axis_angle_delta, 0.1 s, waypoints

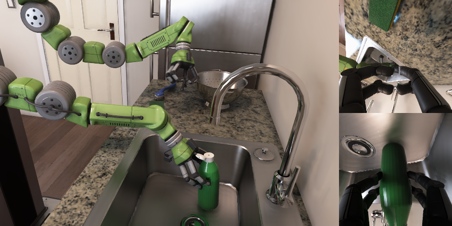R 792 -85 114, 73 -18 -67, 26 97 2, 49, tips 19 -33 146, 18 32 146, -18 35 147, -18 -35 146. L 659 196 303, 11 -55 -83, 76 58 -29, 0, tips 0 0 147, 18 -11 108, -18 -11 108, -18 11 108. Camera 770 -736 671, -15 88 -46, 98 19 4

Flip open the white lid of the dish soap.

right position: -0.1 0.0 -0.8; rotation: 0.44 0.90 0.00 1.7; gripper: 3.5; thumb: -0.1 1.1 -0.2; index: 0.0 -1.5 -0.3; middle: 0.0 -1.4 -0.3; ring: 0.0 1.5 -0.3
left position: 0.0 0.0 0.0; rotation: -0.52 -0.25 -0.81 0.4; thumb: 0.0 0.1 0.0; index: 0.0 0.0 0.0; middle: 0.0 0.0 0.0; ring: 0.0 0.0 0.0
